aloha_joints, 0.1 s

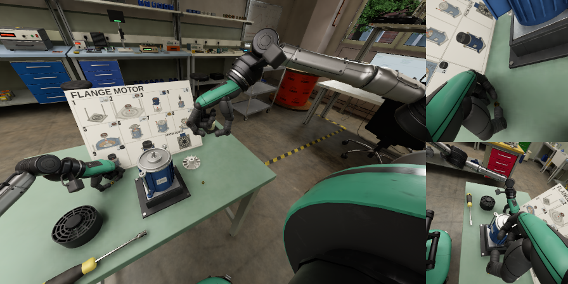R joints -5 103 29 120 137 -68 -23, 366 -210 277, -24 14 -96, 50 87 0, 11, tips 17 28 106, 18 65 108, 6 44 74, -10 40 66, -22 39 60. L joints 57 25 -50 74 69 -63 -34, 592 63 -4, 1 0 -100, -45 89 -1, 6, tips 18 -32 106, 18 -62 107, 7 -44 74, -10 -40 66, -22 -39 59. Torso joints 229. Base. Head -33 32. Camera 137 -49 491, 62 -47 -63, -55 -83 8
[0.990, 0.437, -0.868, 1.287, 1.199, -1.101, -0.591, 0.06, 0.018, -0.032, 0.106, 0.018, -0.062, 0.107, 0.007, -0.044, 0.074, -0.010, -0.040, 0.066, -0.022, -0.039, 0.059, -0.094, 1.794, 0.500, 2.101, 2.396, -1.190, -0.402, 0.11, 0.017, 0.028, 0.106, 0.018, 0.065, 0.108, 0.006, 0.044, 0.074, -0.010, 0.040, 0.066, -0.022, 0.039, 0.060, 0.229, 0.000, 0.000, 0.000, -0.584, 0.565]

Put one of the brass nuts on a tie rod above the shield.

[0.989, 0.437, -0.868, 1.286, 1.198, -1.101, -0.593, 0.01, 0.018, -0.034, 0.106, 0.019, -0.058, 0.108, 0.007, -0.044, 0.074, -0.010, -0.041, 0.066, -0.021, -0.040, 0.060, -0.095, 1.795, 0.500, 2.100, 2.397, -1.189, -0.403, 0.12, 0.017, 0.028, 0.106, 0.018, 0.065, 0.108, 0.006, 0.043, 0.075, -0.010, 0.040, 0.066, -0.021, 0.039, 0.060, 0.229, 0.000, 0.000, 0.000, -0.583, 0.565]
